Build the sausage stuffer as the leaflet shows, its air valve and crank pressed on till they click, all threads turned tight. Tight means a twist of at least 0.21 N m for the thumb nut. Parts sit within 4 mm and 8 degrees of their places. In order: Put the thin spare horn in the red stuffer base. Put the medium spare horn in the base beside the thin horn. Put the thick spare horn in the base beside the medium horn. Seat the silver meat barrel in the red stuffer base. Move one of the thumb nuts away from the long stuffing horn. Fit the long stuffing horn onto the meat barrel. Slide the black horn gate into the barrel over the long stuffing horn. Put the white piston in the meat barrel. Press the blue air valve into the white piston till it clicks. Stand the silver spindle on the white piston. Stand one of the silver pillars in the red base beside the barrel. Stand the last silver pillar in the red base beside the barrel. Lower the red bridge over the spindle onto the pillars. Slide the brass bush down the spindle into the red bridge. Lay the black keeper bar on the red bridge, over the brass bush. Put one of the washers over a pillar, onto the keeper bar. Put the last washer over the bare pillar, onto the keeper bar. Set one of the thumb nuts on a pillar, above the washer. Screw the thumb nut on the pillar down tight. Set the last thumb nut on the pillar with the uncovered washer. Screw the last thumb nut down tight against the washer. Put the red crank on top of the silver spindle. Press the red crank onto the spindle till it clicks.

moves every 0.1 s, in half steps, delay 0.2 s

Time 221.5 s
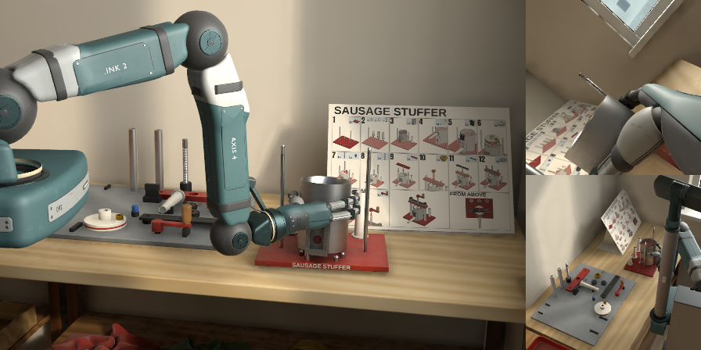C515 R531606608536494593593500464096t515483620i521611621m504611623e473525562

R501496509493498502500
R500498506
R501500503497500501500
hold
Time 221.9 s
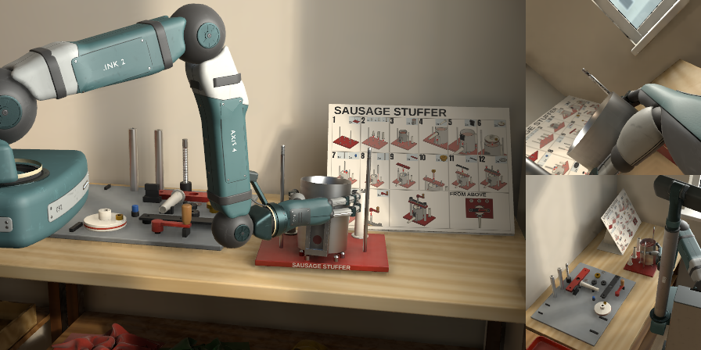C515 R531606610536499593593500464096t515482620i521611621m504611623e472522563

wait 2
Rt500504503i500495503m501495503
hold
Rt500505503i500494503m500495502
Rt500502500i500498500m500494500
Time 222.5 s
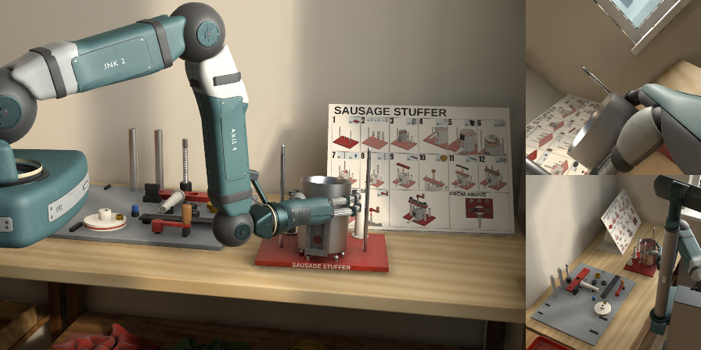C515 R532606610536500593593500464096t515482620i521611621m504611623e472522563

hold
Rm500495500
Rm500494500
Rt501527509i500484505m500494501
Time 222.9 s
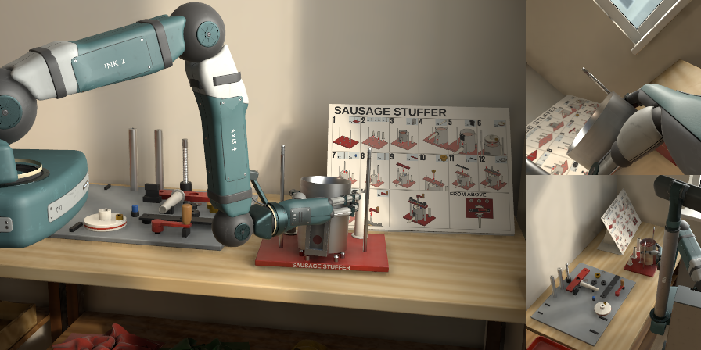C515 R532606610536500593593500464096t514478618i521611622m504603625e472522563

Rt501544509i499473507m500488501
Rt502556504i499464506m500483500
hold
Rm500483500
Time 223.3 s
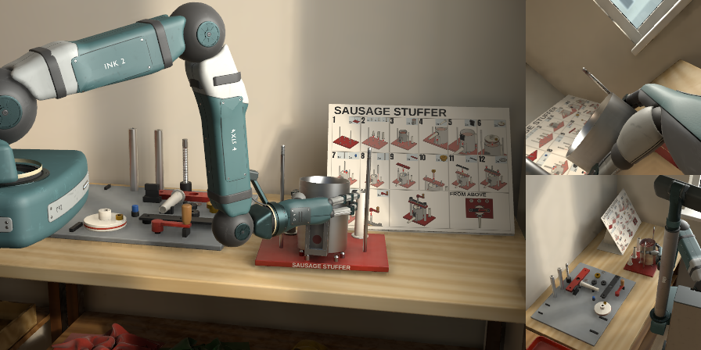C515 R532606610536500593593500464096t514485622i522607624m504599626e472522563

R501500503m500482499
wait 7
Rt503551503i498465505
hold
hold
R499490497
R498482493
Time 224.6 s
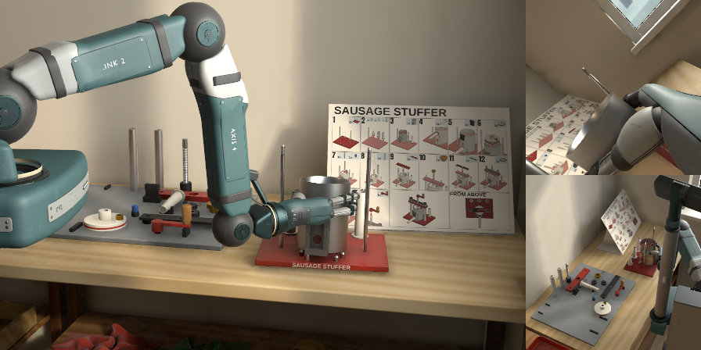C515 R532606610536500593593500464096t514486622i521607623m504599626e472522562

R497472491501502498500
R496464486
R497462482500502500500
R498464474500504500500t509550504m502482500
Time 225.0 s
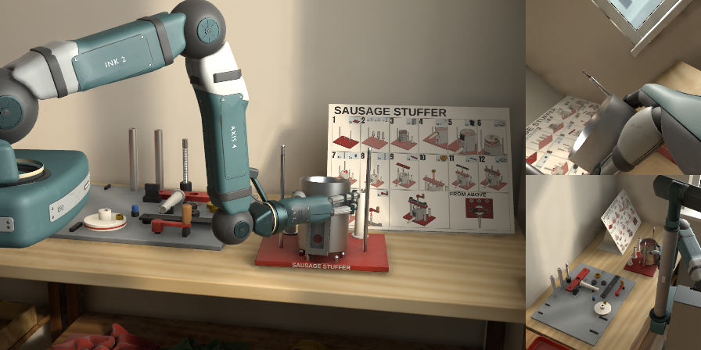C515 R532604609536500593593500464096t510486622i520607624m503599626e471520562

R497470457500506500500
R496480440498510499500
R492490431498510499500t510550504
R490494430500512500500
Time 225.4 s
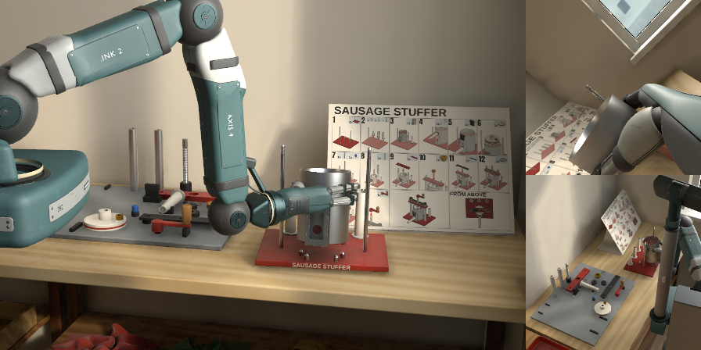C515 R531598603539500592592500461096t510486622i520607624m503599626e471514559

R480494435500510500500
R468492440500508500500
R452494454
R443494468
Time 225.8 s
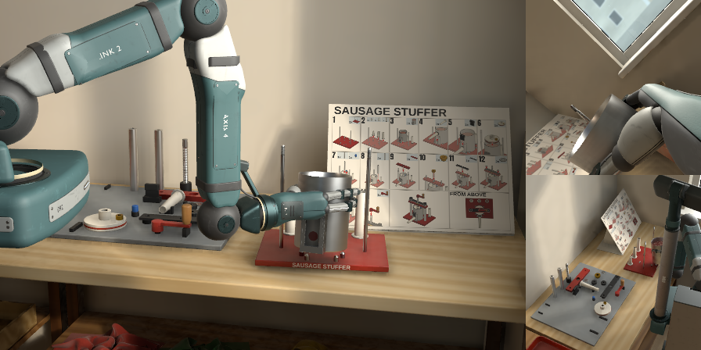C515 R529597590546500589589500454096t511486622i520607624m503599626e473512553

R447494483t510549504i498465505
R457494491500498500500
R474494496
hold
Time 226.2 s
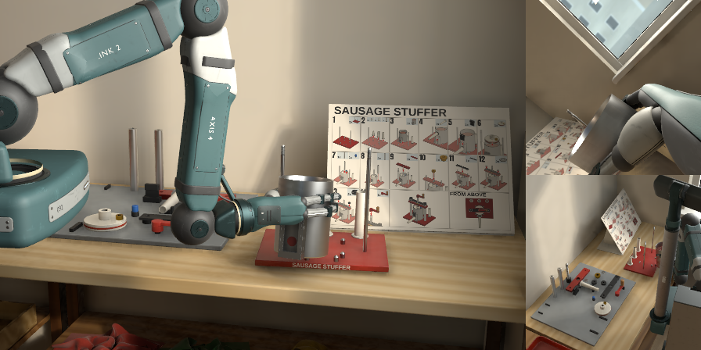C515 R519597582548500588588500452096t512486622i520607624m503599626e473512552

hold
R499496502
B500500499
Rt507549504i501465505 B500500490
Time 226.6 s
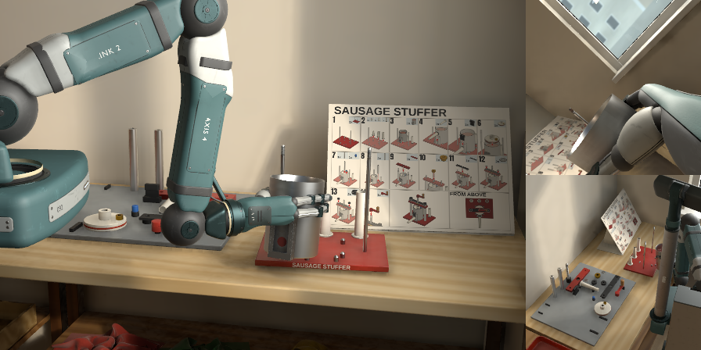C515 R516597582547500588588500453096t514486622i518607624m502599626e473512552

B500500474
R499494496 B500500455
Rt506548504 B500500441
B503500426
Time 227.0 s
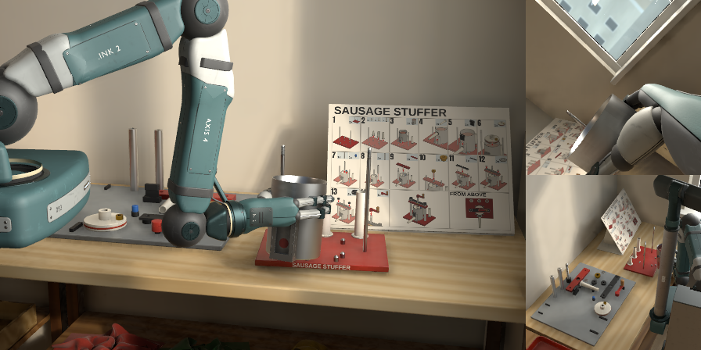C515 R518597578549499587587500451096t514486622i519606624m503599626e474512550

R498496499 B506501416
R506498494 B507501418
R506500495497500501500 B501502439
B498502460
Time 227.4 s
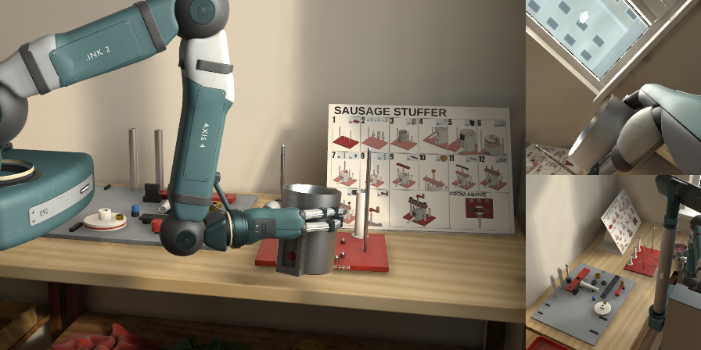C515 R524597556563499578578500437096t513485622i519605624m503598626e477512535

R490490505 B496501481
R499494502 B504501496
R501496503 B519501502
B535501500
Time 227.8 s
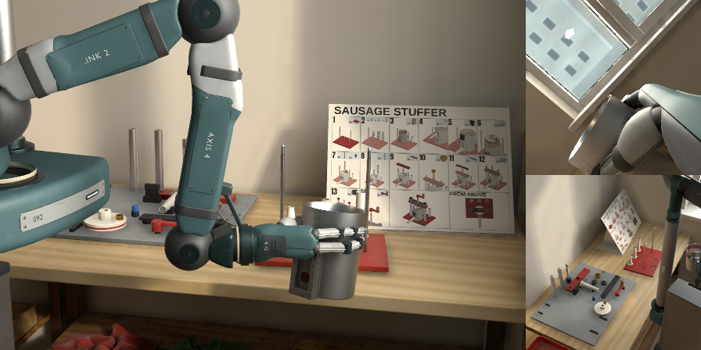C515 R529597536573500569569499427096t511485622i520605624m503598626e480512522

B542501493
B537501492
B523500492
hold
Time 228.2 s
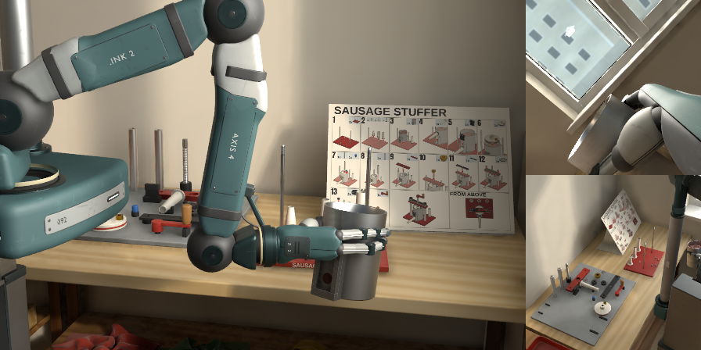C515 R541597535571500570570500429096t512485622i520605624m503598626e490512520

hold
Rt509548504i499466504
hold
hold
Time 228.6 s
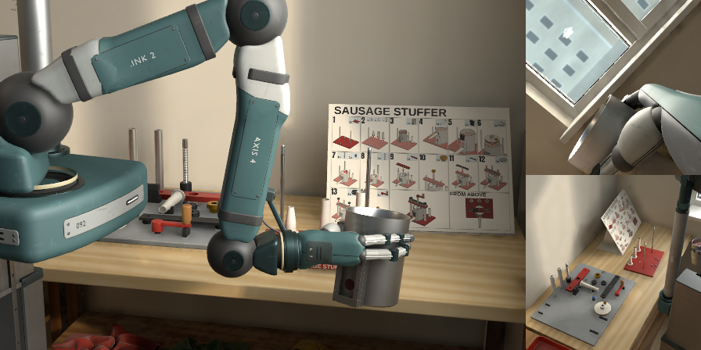C515 R546597531573500569569500427096t512485622i520605624m503598626e496512517

hold
hold
R498494499499500502500
hold
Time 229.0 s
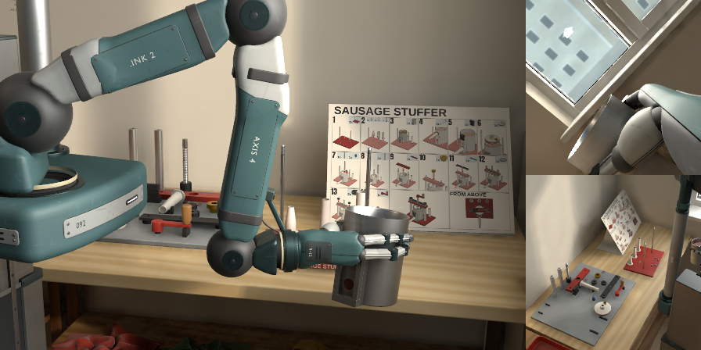C515 R546597531572500569569500428096t513485622i519605624m503598627e496512517

hold
R495494517500496500500
R492496539503490499500
R487496561505486497500
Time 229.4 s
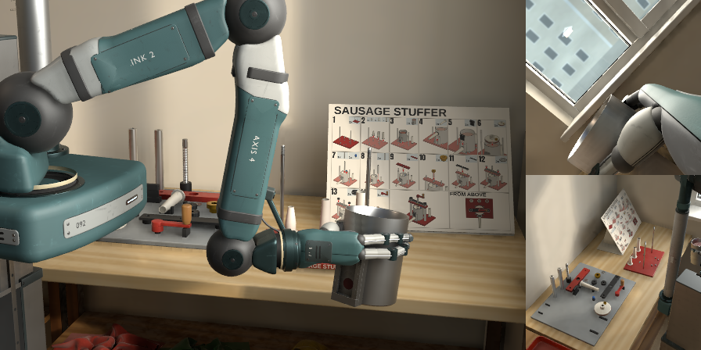C515 R546597531572500569569500428096t513485622i519605624m503598627e496512517

R483496574506482495500
R479496581506480495500
R476496585506480495500
R473496586505480497500
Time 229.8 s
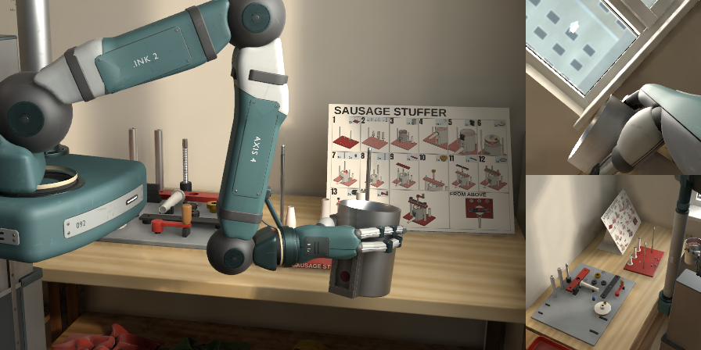C515 R544597542566497575575500434096t513485622i519605624m503598627e495514524

R470496585507478498500
R466496584508478496500t508547505m501483500
R463496585508478496500
R468496584507480498500
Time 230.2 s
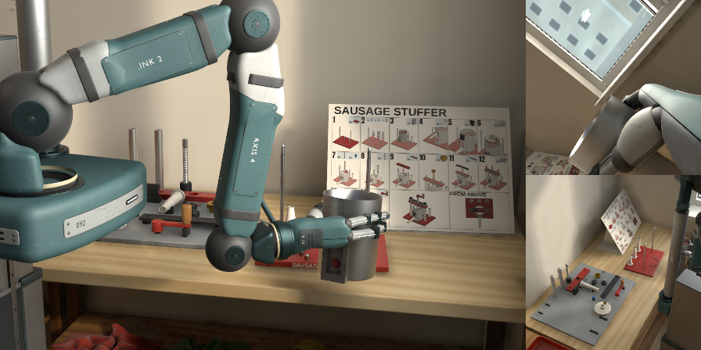C515 R539597560555491583584501445096t513485622i519605624m503598626e494516535

R470496583505480497500
R478498577504482499500
R488498574503484499500
R495498570500486500500t508547505i501472503m502486499
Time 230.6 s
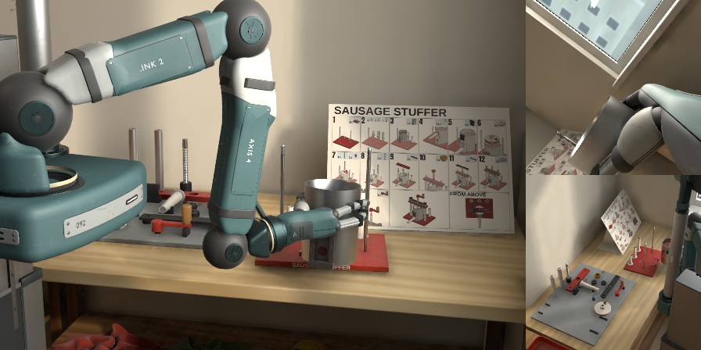C515 R532598577542486590591501458096t512483621i519603625m502597627e490519546

R500498567500488500500
R501500565500488500500
R502500561499490502500
R503500551499492502500
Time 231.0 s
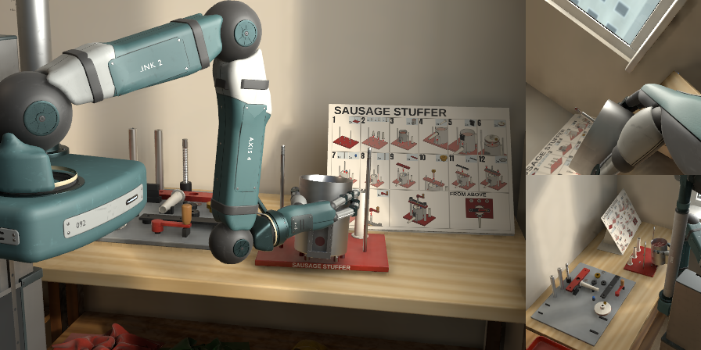C515 R531598590534484593594501466096t512483621i518600626m502595627e486521553

R502500542500494500500
R501500536500494500500
R503500532
R500498519497498501500i501474503m501487499
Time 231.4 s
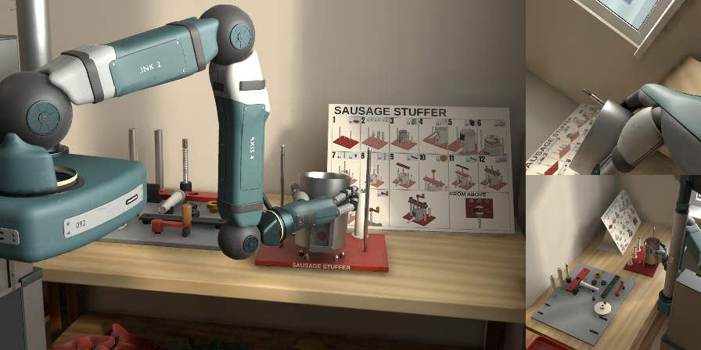C515 R531600602527484595596501472096t511483621i519600626m503595627e484523557

hold
hold
R499492497500500500500
R500492500t510548505
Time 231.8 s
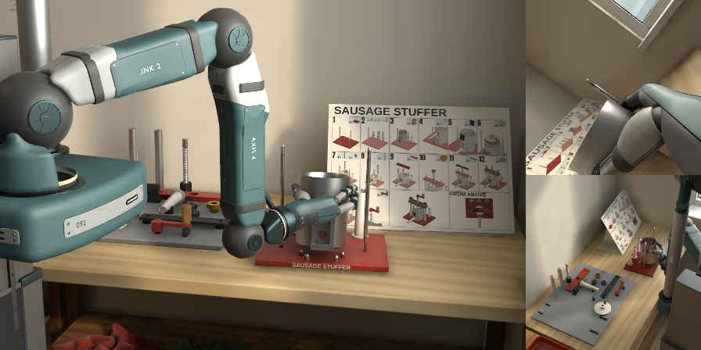C515 R532601607525484596597501475096t511483621i519600626m502595627e483524559

R502494507
R503494511500498500500
R501500511
R500504506
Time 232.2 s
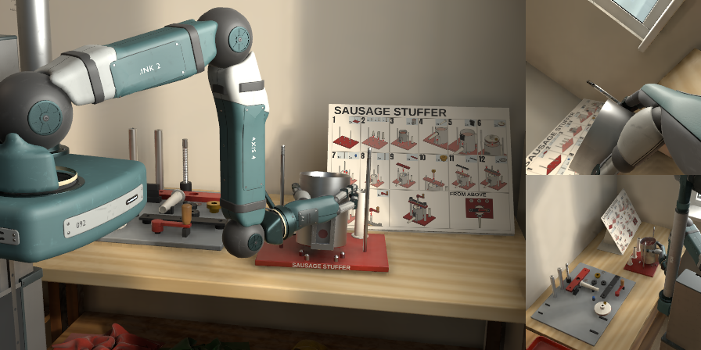C515 R532601608525484596597501475096t511484621i519600626m502596627e483524559

R499508502
R498508499t511548505
R497508495
R497504491
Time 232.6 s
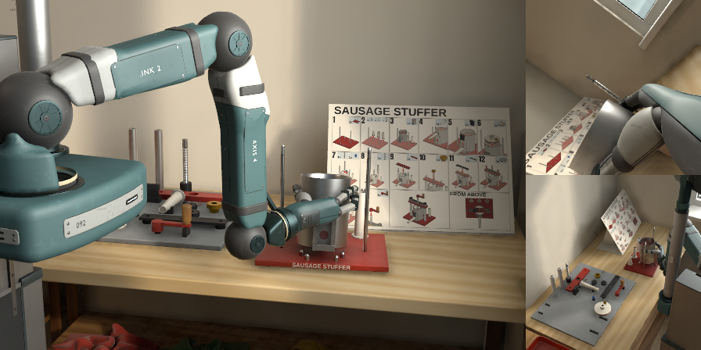C515 R532602610524484596597501476096t512484621i519600626m502596627e483526560

R498502487499502502500
R498502487
R497502489
R495502488
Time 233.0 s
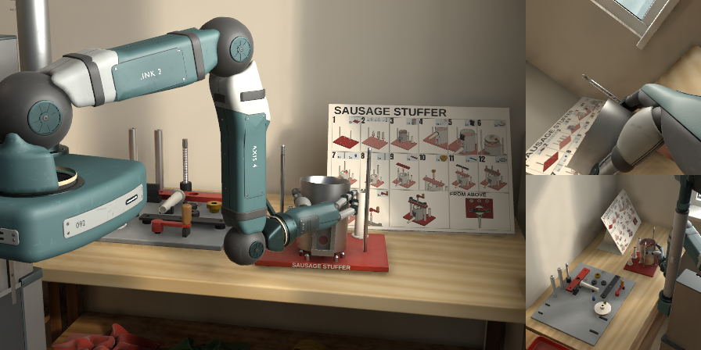C515 R532604609524484596597501476096t513484621i519600626m503595627e484528560

R495502490
R494502492
hold
R495502494499500502500t505547505i500475503m499486500
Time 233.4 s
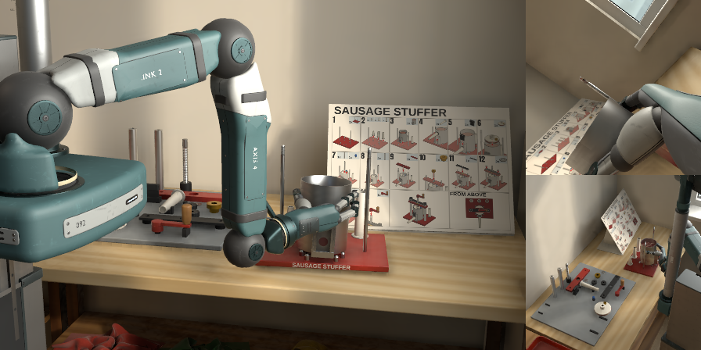C515 R532605607525483595597501475096t516484622i520600626m504595627e484528559

hold
R495506494t503535506i500481503m499490500
Rt501511504i500494502m500496500
Rt500499499i500501500m501501500
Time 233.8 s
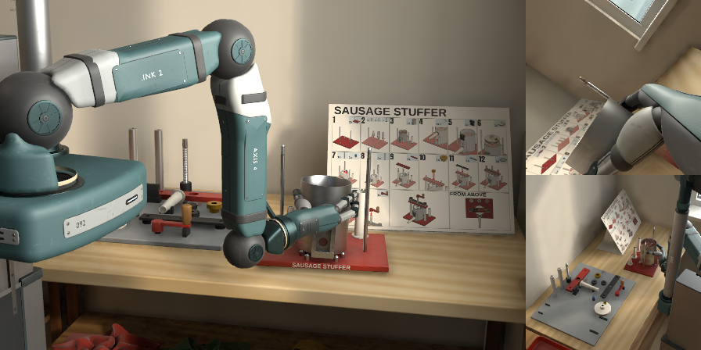C515 R532605607525483595597500475096t516484622i520600626m503596627e484528559

Rt502498499i500504499m501503500
Rt503496498i500506498m500505500
Rt502498498i501509496m500513496
Rt501500498i501507497
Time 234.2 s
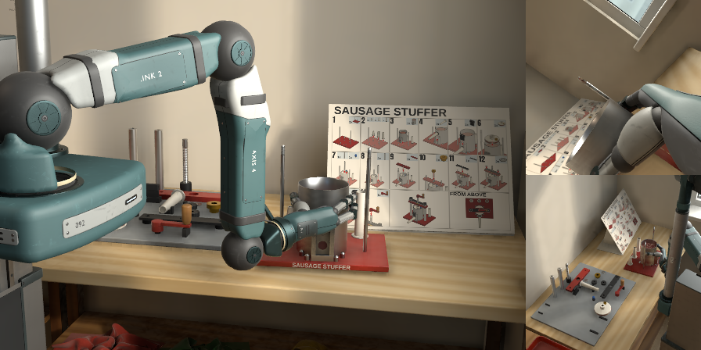C515 R532605606525483595597500475096t514481620i520601626m504597627e484529559

hold
Rt499502500m500504499
Rt495504501
Rt500502500m500501499
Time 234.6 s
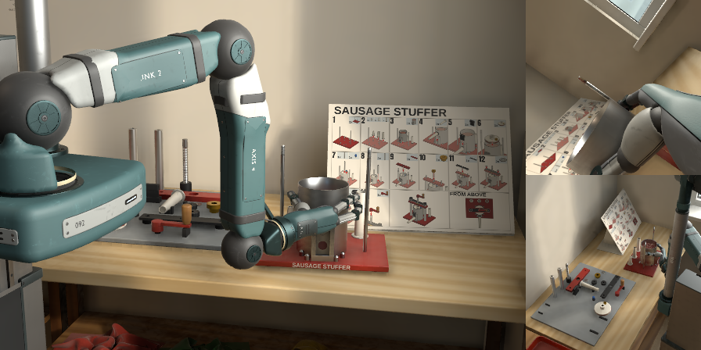C515 R532605606525484595597501475096t517476616i520605624m504609624e484529559

Rt501500499
Rt501500499
Rt498503503
Rt500504504
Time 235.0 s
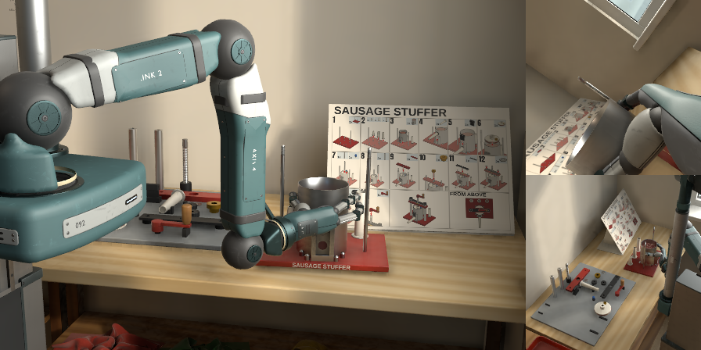C515 R532605606525484595597501475096t515479617i520606624m504611623e484528559

Rt500504503
Rt501503502
hold
Rt501502501
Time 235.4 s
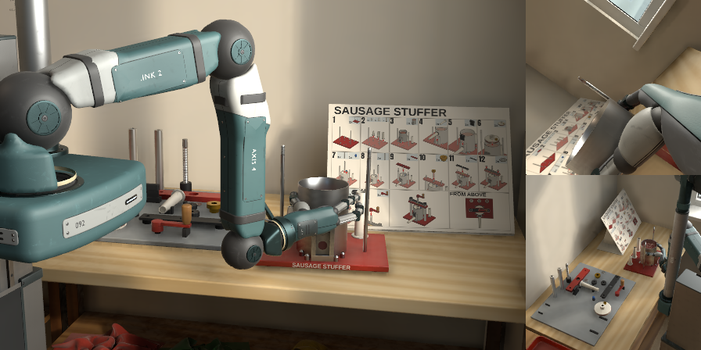C515 R532606606525484595597501475096t515482620i520606624m504611623e484529559

hold
Rt501503501
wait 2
R503476499t501502501
R503454499
R503438499
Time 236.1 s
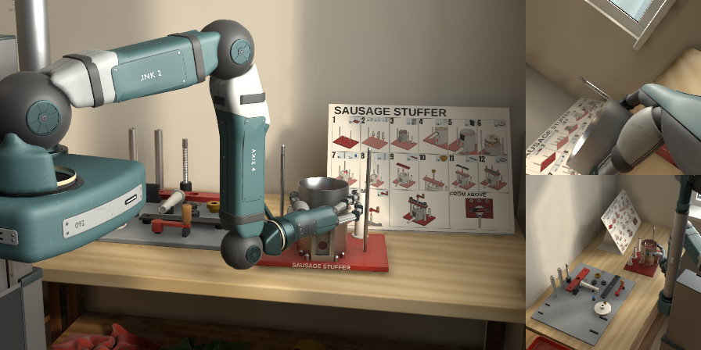C515 R531605606525484595597501475096t515483621i520606624m504611623e484529559

R503434499i501493502m500495503
R502426501t500501500i501487501m500489502
R499420502498500499500m500488502
R496406507490500497500i500493499m500489501
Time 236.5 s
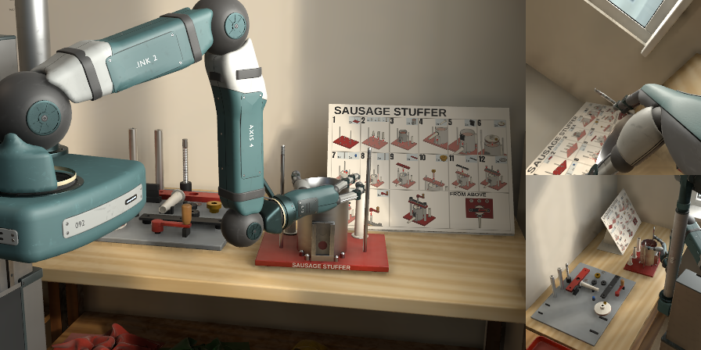C515 R532593606525484595597501474096t516485621i521601626m504608624e482518557

R493398515480500496500i500492499m500487500
R489416522471498497500i500489500m500488500
R486446525466496496500i500489500m500488500
R487472529462496494500i500495500m500488500
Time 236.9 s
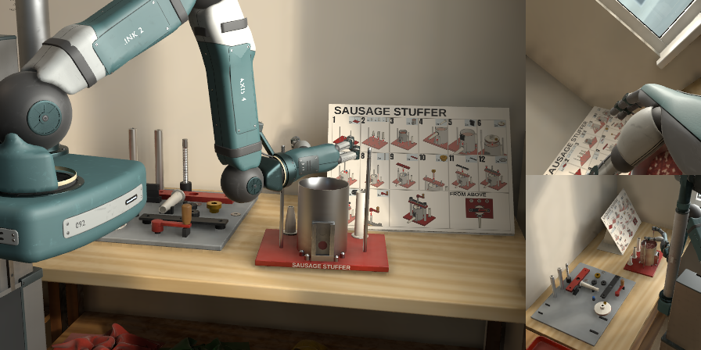C515 R531575608525492597597497475091t515484621i521588625m504592625e474500552

R487486529462494494500i500496500m500495500
R487492529462492494500i500497500m500495500
R485494529462492494500t500504502m501500500
R485494529462490494500t500512503i500493499m500497499
